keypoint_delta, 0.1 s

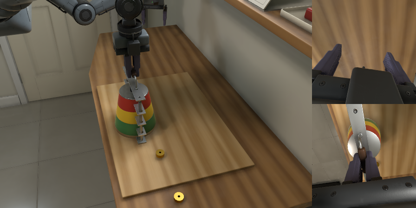R -70 452 746, 0 100 0, 96 0 28, 13. L -8 554 1394, 0 100 0, 99 0 -11, 94. Base. Camera 673, 0 61 79, 100 0 0

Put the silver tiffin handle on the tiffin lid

R500502500512500504487500496 B500500500
